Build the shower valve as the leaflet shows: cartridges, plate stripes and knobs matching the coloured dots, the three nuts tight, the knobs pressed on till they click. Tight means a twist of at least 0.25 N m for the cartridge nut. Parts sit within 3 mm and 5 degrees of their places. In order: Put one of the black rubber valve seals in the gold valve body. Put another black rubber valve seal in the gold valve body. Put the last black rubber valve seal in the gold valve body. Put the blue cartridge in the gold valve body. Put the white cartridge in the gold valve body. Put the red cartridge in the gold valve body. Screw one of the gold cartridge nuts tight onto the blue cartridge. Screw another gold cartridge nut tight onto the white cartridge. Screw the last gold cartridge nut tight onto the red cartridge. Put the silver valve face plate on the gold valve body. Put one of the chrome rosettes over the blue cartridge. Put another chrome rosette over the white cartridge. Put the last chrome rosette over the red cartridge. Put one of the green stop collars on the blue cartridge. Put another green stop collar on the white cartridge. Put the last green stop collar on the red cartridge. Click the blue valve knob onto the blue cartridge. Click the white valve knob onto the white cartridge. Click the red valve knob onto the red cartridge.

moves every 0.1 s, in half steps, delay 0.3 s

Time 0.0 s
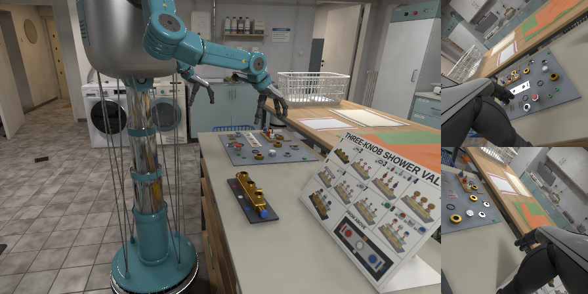C521 R546562480500600500584500554096t515488623i521606624m504606625e465496432 L480564559500600500416500446096t515512623i521394624m504394625e397517586

hold
B500500498
B500499492
B501499483
B501499474
B501498466
B501497459
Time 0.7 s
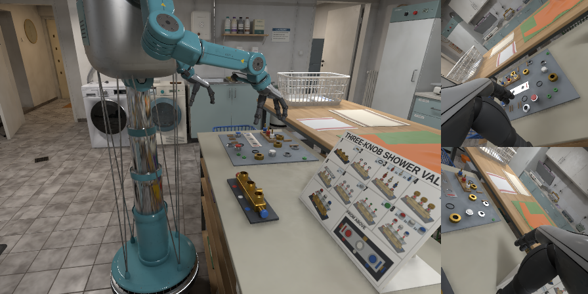C521 R545562477500600500585500552096t515488623i521606624m504606625e465496432 L480564558500600500415500447096t515512623i521394624m504394625e398517586

B502497452
B502496446
B502496440
B502496434
